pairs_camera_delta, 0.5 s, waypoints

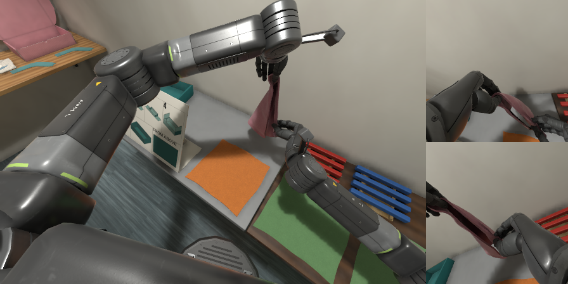R 214 -60 598, -51 -43 75, 84 -44 32, 0, tips 13 45 121, 17 59 126, 3 58 126, -13 52 122, -28 54 110. L 186 -192 526, 17 51 84, -17 86 -48, 0, tips 17 -47 121, 19 -59 126, 4 -54 124, -13 -51 122, -27 -53 109. Base. Head 14 52. Camera 1442, 0 -61 -79

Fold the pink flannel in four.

R: position x=-7 y=-1 z=+3 rotation rx=+0.4 ry=+0.1 rz=+0.9 grip=+1 thumb thumb_x=+7 thumb_y=+23 thumb_z=-12 index index_x=+2 index_y=-20 index_z=-8 middle middle_x=+1 middle_y=-10 middle_z=-5 ring ring_x=+0 ring_y=+0 ring_z=+0 little little_x=+1 little_y=+1 little_z=+0 | L: position x=+2 y=-1 z=-3 rotation rx=+0.0 ry=-0.2 rz=-0.3 thumb thumb_x=+2 thumb_y=-22 thumb_z=-12 index index_x=+1 index_y=+22 index_z=-9 middle middle_x=+0 middle_y=+6 middle_z=-3 ring ring_x=+0 ring_y=-1 ring_z=+0 little little_x=+0 little_y=-1 little_z=+0 | base forward=+0 left=+0 turn_left=+0.0 | head pan=+0.2 tilt=-0.1
